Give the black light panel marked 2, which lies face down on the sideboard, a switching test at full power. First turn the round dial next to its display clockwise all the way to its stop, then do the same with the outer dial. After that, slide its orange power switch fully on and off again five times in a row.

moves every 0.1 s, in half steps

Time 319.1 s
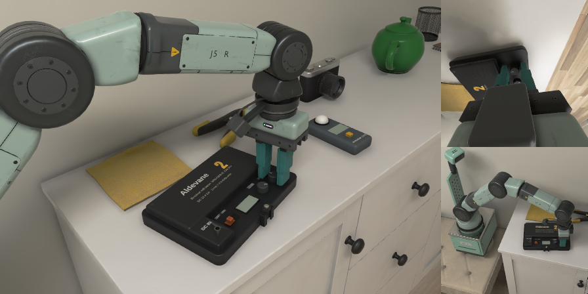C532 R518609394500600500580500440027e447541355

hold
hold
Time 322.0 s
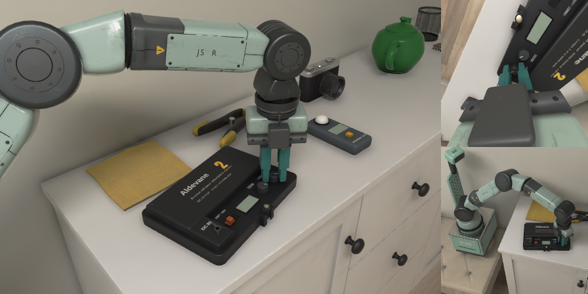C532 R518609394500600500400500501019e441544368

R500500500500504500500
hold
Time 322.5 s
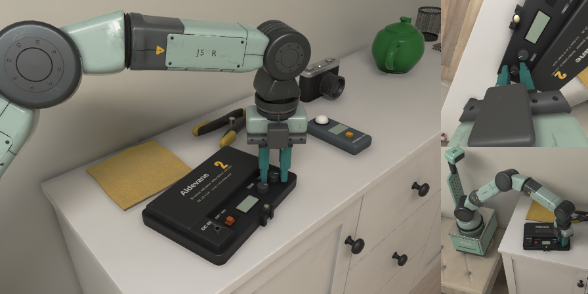C532 R518609394500600500400500503024e441544368

R501478498500496500500
R496476494500474500500
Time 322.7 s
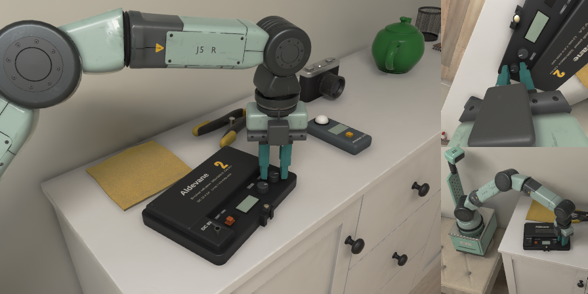C532 R518607394500600500400500502024e441544367

R492482489500446500497
R486486479500414500500
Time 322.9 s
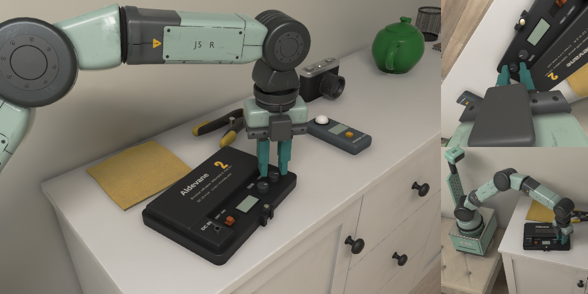C532 R517605392500600500401500483024e440542365

R477492470500394500500
R473496466500386500500
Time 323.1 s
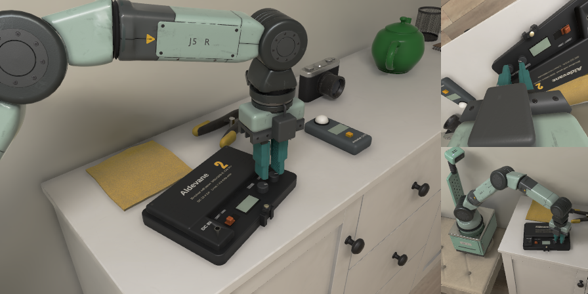C532 R515604389500600500415500447021e438538362

R471498460500384500500
R468498457500384500500
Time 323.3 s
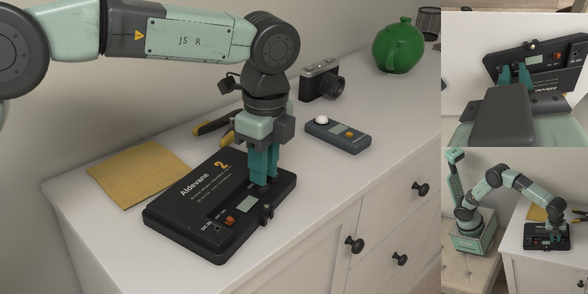C532 R513604386500600500437500423021e436534357

R467498454500384500500
R464500452498382499500
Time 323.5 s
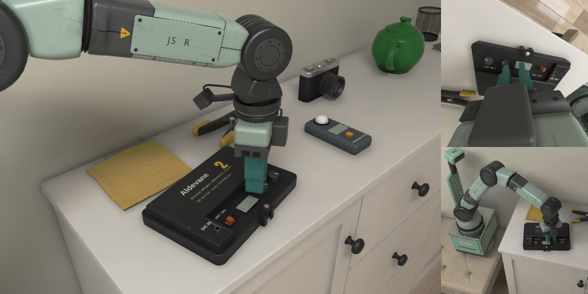C532 R509603382500600501474501403021e433530351

R462500451498382499500
R464500452499388502500
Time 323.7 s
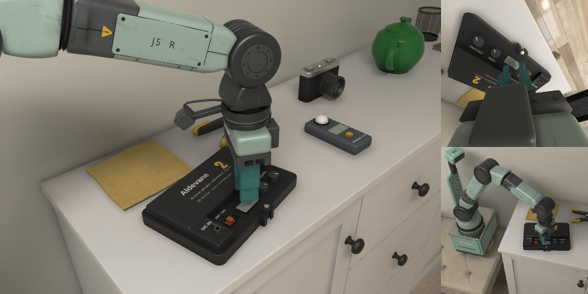C532 R504604375501600500529500404021e430526346

R468500457499402502500
R474500464500422500500
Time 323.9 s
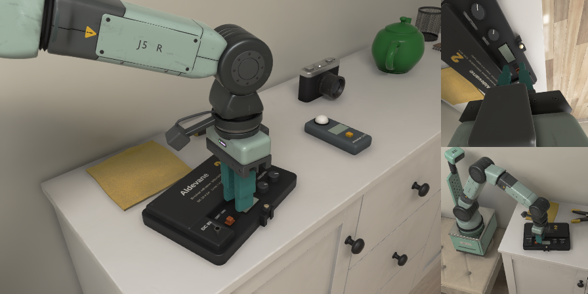C532 R501604370500600500562500421021e427524342

R480498474500444500500
R490498488500472500500
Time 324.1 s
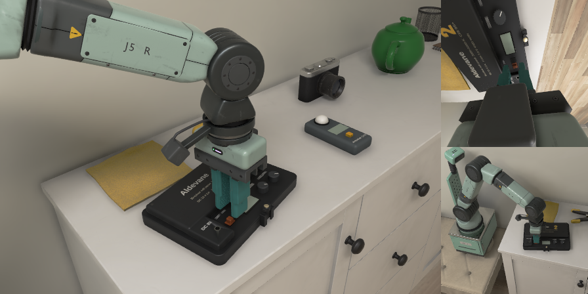C532 R498603367500600500578500437021e425522339

R497500496
hold
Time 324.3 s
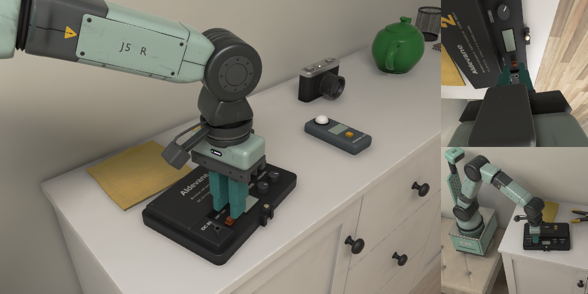C532 R498603367500600500580500440021e425522338

hold
R500510500
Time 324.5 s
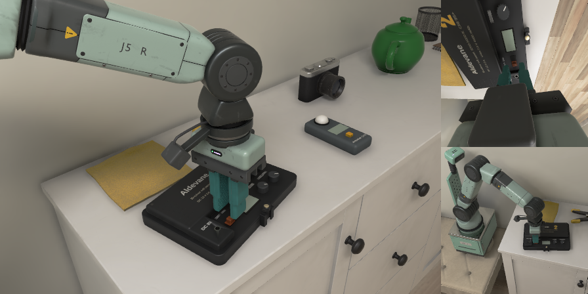C532 R498603367500600500580500440021e425522338

R500518500
R500522500
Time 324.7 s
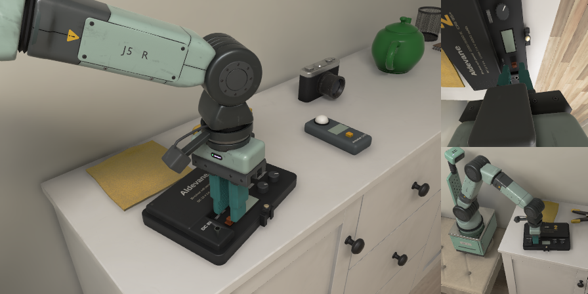C532 R498605367500600500580500440021e425522339

R500520500
R500518500
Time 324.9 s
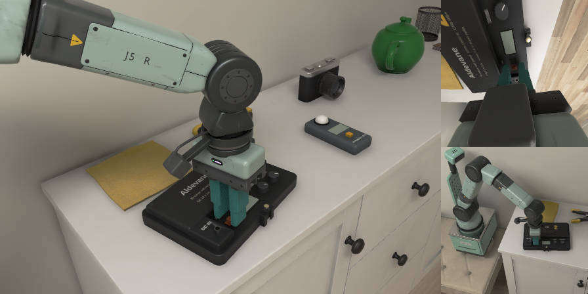C532 R498608367500600500580500440021e426522339

R500510500
R500504500
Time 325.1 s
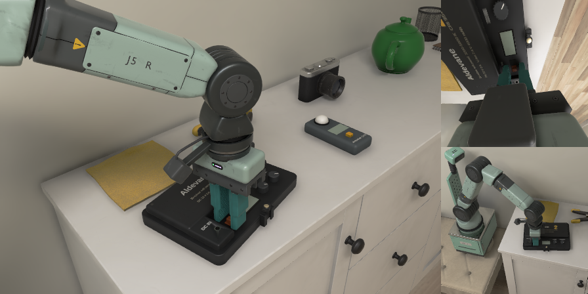C532 R498609367500600500580500440021e426523339

hold
hold
R500500500500500500479
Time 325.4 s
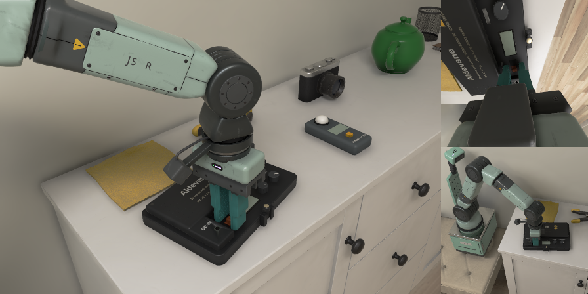C532 R498609367500600500580500440021e426523339

hold
hold
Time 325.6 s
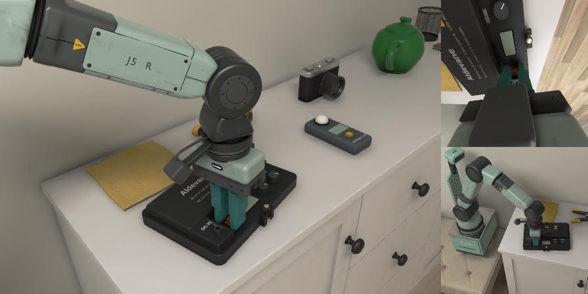C532 R498609367500600500580500440011e426523339

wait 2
R500504500
R502508501
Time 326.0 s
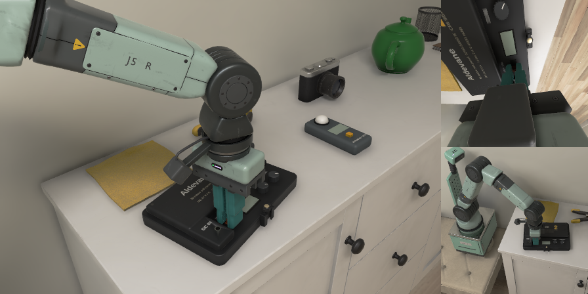C532 R498609367500600500580500440009e426523339

R505508507
R511510514
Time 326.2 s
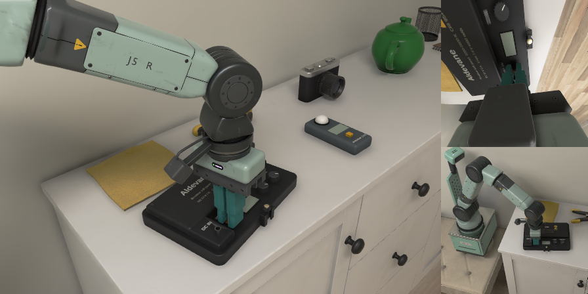C532 R498609367500600500580500440009e427523340

R511510514
R506510510
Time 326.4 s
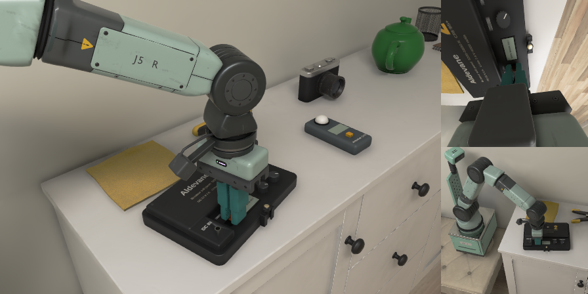C532 R500609369500600500580500440009e428524340

R503508504
hold
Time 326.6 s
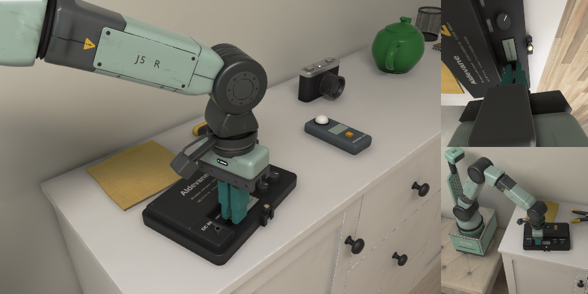C532 R500609369500600500580500440009e428524341

R496508494500500500500
R489510486
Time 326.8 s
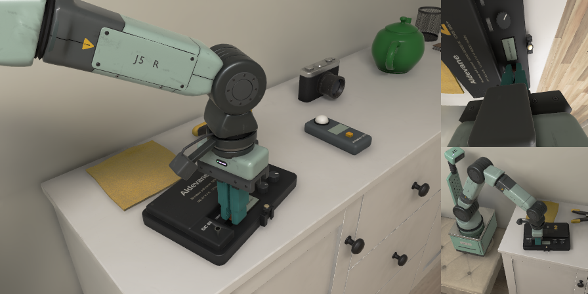C532 R499609369500600500580500440009e428524340

R488510485
R490508488
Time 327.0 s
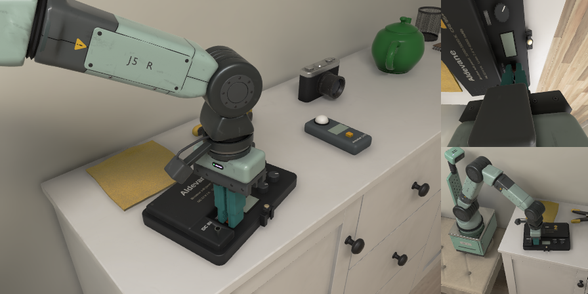C532 R498609367500600500580500440009e427523339

hold
R498508499
